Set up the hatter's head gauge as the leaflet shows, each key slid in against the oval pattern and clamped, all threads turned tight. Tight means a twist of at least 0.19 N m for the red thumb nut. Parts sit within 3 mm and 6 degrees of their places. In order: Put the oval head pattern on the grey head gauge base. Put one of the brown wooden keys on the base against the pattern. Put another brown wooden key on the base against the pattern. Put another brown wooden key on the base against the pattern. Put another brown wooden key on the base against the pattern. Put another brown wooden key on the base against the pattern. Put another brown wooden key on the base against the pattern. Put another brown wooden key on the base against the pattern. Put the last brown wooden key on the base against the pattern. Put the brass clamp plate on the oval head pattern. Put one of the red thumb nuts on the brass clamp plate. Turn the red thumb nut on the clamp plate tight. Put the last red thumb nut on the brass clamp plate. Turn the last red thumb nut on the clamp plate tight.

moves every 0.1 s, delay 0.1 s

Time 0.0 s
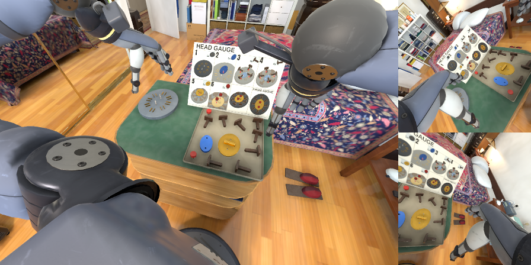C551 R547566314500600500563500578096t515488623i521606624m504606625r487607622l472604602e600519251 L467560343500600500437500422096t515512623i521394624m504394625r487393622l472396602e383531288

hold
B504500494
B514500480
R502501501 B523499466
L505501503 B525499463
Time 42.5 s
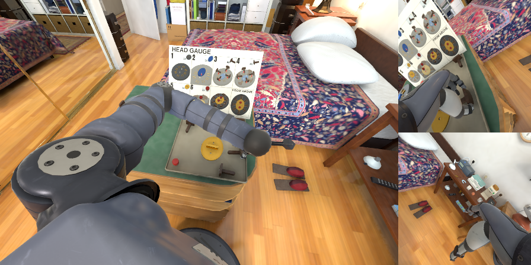C551 R618566290500600499597500524096t515488623i521606624m504606625r487607622l472604602e625528210 L542633334500600500496500400025t515481625i515427626m506456574r490460566l478461559e469578346

Lt500495499i500505499m500500499r500500499
L500500500500499500500t501490498i501509498m500500497r500500497l501500498
Lt501488498i501511498
Lm500500497r500500497l501500497
L500499500t500488498i501512498m500500497r500500497
L500497500m500500497r500500497l500500498
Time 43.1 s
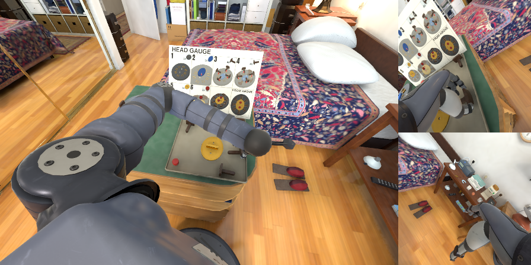C551 R618566290500600499597500524096t515488623i521606624m504606625r487607622l472604602e624528210 L542633334500600500497500400023t515480624i515427625m506456571r490460563l479460557e470578346

L500490500500501500500m500500497r500500497l500500498
L499483500
L497470501500501500500t501488498m500500497r500499497l500499498e497481506
L492459505e493471508
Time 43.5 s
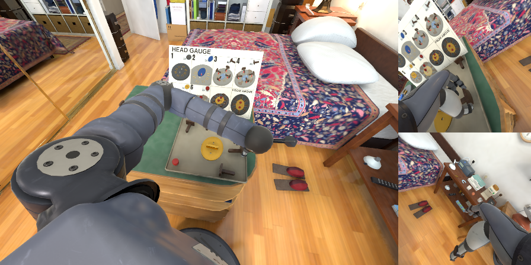C551 R618566290500600499597500524096t515488623i521606624m504606625r487607622l472604602e624528210 L542629334500600500496500400023t515480624i515428625m506456567r490460560l479460554e469576347

L476463515500501500500m500500497l500499498e471473508
L459475525e448480505
L449488531500502500500m500499498r500499499l500499498e434485499
L446496532500502500500e428488492
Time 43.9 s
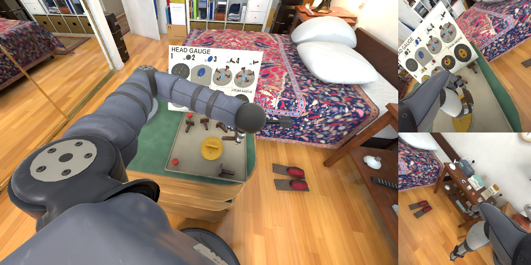C551 R618567290500600500597501524096t515488623i521606624m504606625r487607622l472604602e624528210 L531614341500600500495500400023t515480624i515428625m506456564r490459558l478459552e456565350

L447499532500502500500e427488485
L448500532r499499499
L447500532500501501500
L446500532500502500500
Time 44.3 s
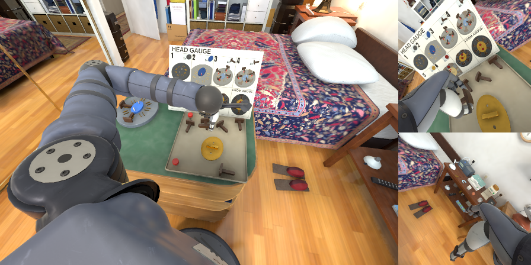C551 R618566290500600499597500524096t515488623i521606624m504606625r487607622l472604602e624528210 L508613354500600500492500400023t515480624i515428625m506455563r490458557l478458551e426560343

L447500533500502500500
L447500533500502500500
L447500533
L447499532500501500500
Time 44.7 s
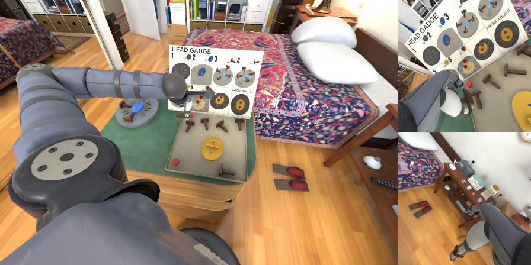C551 R618566290500600499597500524096t515488623i521606624m504606625r487607622l472604602e625528210 L485613369500600500488500401023t515480624i515428625m506455563r490458556l478458551e402555328

L447499532500502500500
L447500533
L447502533501502500500e485494478
L449506531e489498483
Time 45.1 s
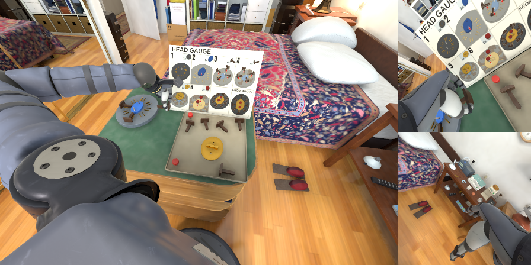C551 R618566290500600499597500524096t515488623i521606624m504606625r487607622l472604602e625528210 L461613383500600499486499401023t515480624i515428625m506455563r490458556l478458551e391550314

L458516525
L469524519500501500500
L483525510
L494519503
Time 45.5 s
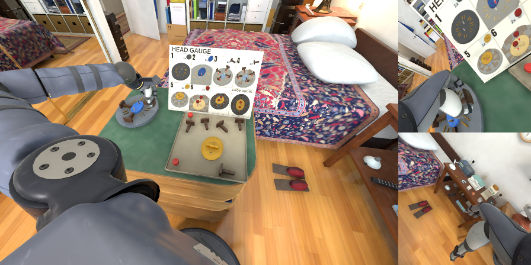C551 R618566290500600499597500524096t515488623i521606624m504606625r487607622l472604602e625528210 L442619394500600500484500401023t515480624i515428625m506455563r490458556l478458551e388550310

L500511500
L501505500
L500502500
hold
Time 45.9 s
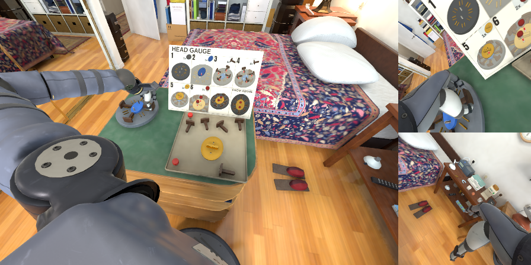C551 R618566290500600499597500524096t515488623i521606624m504606625r487607622l472604602e625528210 L441625395500600500484500401023t515480624i515428625m506455563r490458556l478458551e389550311

hold
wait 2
L501503499
L501506499500501500500
L500507499
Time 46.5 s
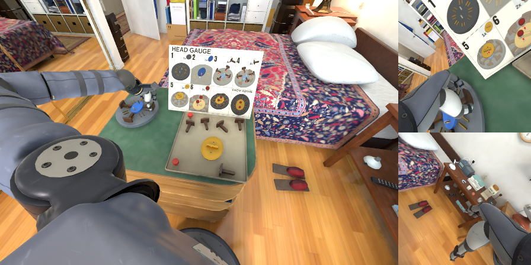C551 R618566290500600499597500524096t515488623i521606624m504606625r487607622l472604602e624528210 L441626395500600500484500401023t515480624i515428625m506455563r490458556l478458551e389550311

L498507500
L496504501
L494501501
L495500501
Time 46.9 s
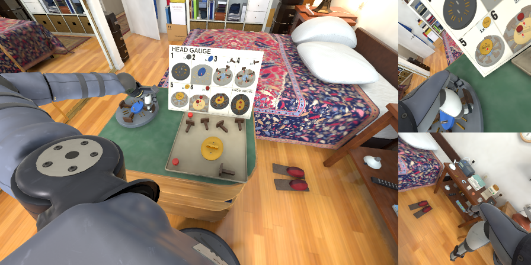C551 R618566290500600499597500524096t515488623i521606624m504606625r487607622l472604602e624528210 L440629395500600500483500401023t515480624i515428625m506455563r490458556l478458551e389550312

L497500500
hold
hold
hold
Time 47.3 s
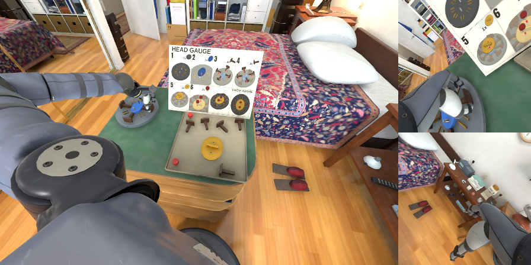C551 R618566290500600499597500524096t515488623i521606624m504606625r487607622l472604602e624528210 L439629395500600500483500401023t515480624i515428625m506455563r490458556l478458551e389550311

Lt501494499i501506499
L500500500500499500500t500501500i500501500
Lt500502500i500498500
L500499500500501500500t500503500i500497500
Lt500503500i500496500
L500497500t500503500
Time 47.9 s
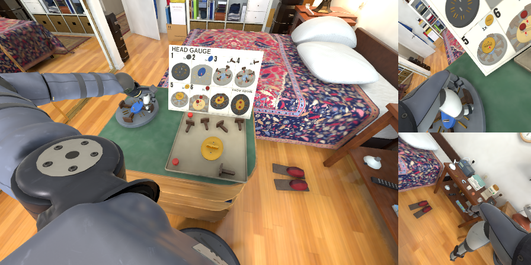C551 R618566290500600499597500524096t515488623i521606624m504606625r487607622l472604602e624528210 L439628395500600500483500401027t515482625i515425625m506455563r490458556l478458551e389550311

L500492500i500498500m500501504r500502503l500501501
L500487500m500502507r500502506l501502505
L500485500m500502507r500500505l500501504
L500484500m500500506r500500503l501501506
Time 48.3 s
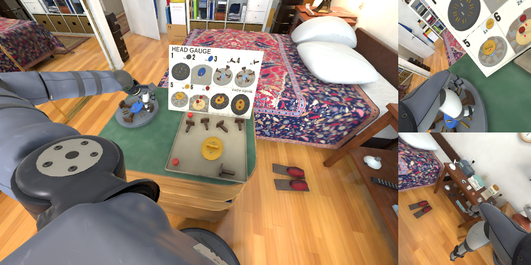C551 R618566290500600499597500524096t515488623i521606624m504606625r487607622l472604602e624528210 L438625395500600500483500402030t514485625i515422625m506457567r490460559l478460552e389549310

L500490500m500499504r500500502
Lm500499503r500500502l501501504
Lr500500502l500500502
Lr500500502
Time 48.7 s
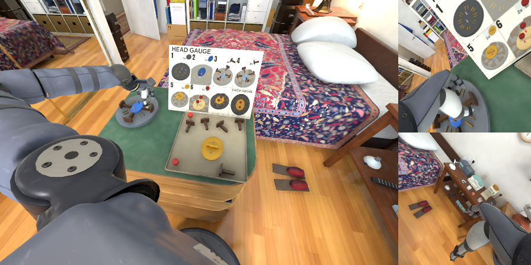C551 R618566290500600499597500524096t515488623i521606624m504606625r487607622l472604602e624528210 L438621395500600500483500402031t514485624i515422625m506457573r490460563l479461558e388549309

L500499499t501495500i500504500r500500502
L502492499t501488500i500512500
L507485499t500488500i500512500
L521482497500499500500t500497499i500503499
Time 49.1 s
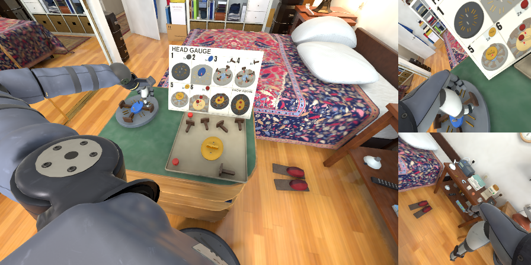C551 R618566290500600499597500524096t515488623i521606624m504606625r487607622l472604602e625528210 L439619395500600500483500402020t515478625i515430626m506457574r490460565l478461559e388549309

L536483494500498500500t500493498i501507498m500500499r500500499l501500499
L549489492500498500500t500501500i500501500m500500501r500500501l501500500
L556495491500498500500t500496500i500505500m499500500r501500500
L559499491500498500500t501494499i501507499m500500497r500500498l500500498
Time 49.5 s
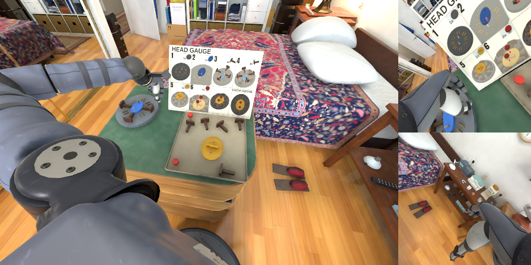C551 R618566290500600499597500524096t515488623i521606624m504606625r487607622l472604602e625528210 L456613392500600500485500401012t515473624i516435625m507457574r490460566l479461559e391550314

L560500491500498500500t501490498i501511497r500500497
L560500490500498500500t500501500i500499500m500500501r500500501l500500501
L559500490500498500500t499504502i499493502m500500502r500500502l500500502e539509535
L559499490500498500500t499505502m500500502e543505533
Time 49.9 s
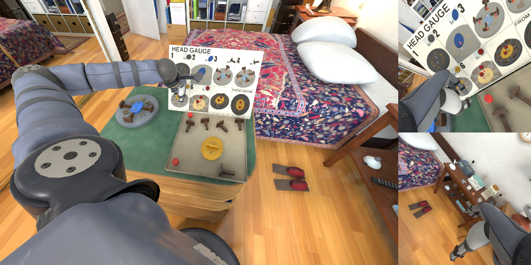C551 R618566290500600499597500524096t515488623i521606624m504606625r487607622l472604602e625528210 L482613388500600500488500401004t516468623i516441624m506457572r490460565l479461559e403556328

L559499491500498500500m500500501e548506531
L559500491500498500500
L560500490500498500500
L560500490500498500500
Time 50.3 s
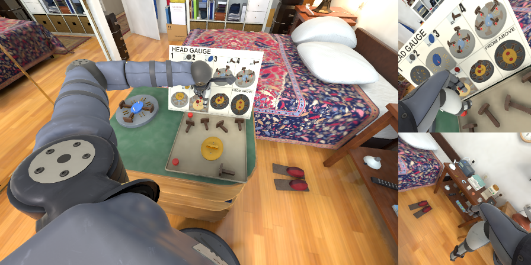C551 R618566290500600499597500524096t515488623i521606624m504606625r487607622l472604602e625528210 L508613385500600500492500400010t515471625i516435625m506457574r490460566l479461560e423559342

L559500490500498500500
L558503490500498500500
L556507490501498500500e557505506
L546515492e548505502
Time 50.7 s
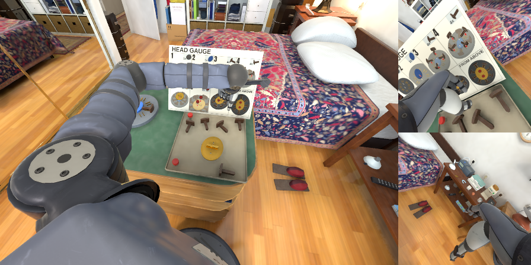C551 R618566290500600499597500524096t515488623i521606624m504606625r487607622l472604602e624528210 L534614381500600500495500400010t515471625i516435626m506457574r490460566l479461560e449563350

L533522495500499500500
L517522497
L506517499
L500511500
